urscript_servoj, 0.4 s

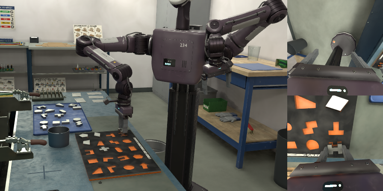R joints 89 50 -112 122 -71 -12 24, 357 -186 41, 0 0 -100, -70 -71 0, 46. L joints 166 46 -142 141 -73 51 -154, 267 236 281, -25 8 -96, 64 -73 -23, 110. Torso joints 680. Base. Camera 1763 435 621, -91 -34 -26, -36 93 4
servoj([1.5609, 0.8783, -1.9574, 2.1306, -1.2330, -0.2139, 0.4248]) # right
rq_move(149) # right
servoj([2.8887, 0.8021, -2.4733, 2.4574, -1.2689, 0.8830, -2.6876]) # left
rq_move(0) # left
set_torso([0.680])
set_base([0.000, 0.000, 0.0000])

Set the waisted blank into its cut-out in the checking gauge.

servoj([1.5298, 0.8720, -1.9715, 2.1102, -1.2053, -0.2423, 0.4062]) # right
rq_move(172) # right
set_base([0.000, 0.000, 0.0002])
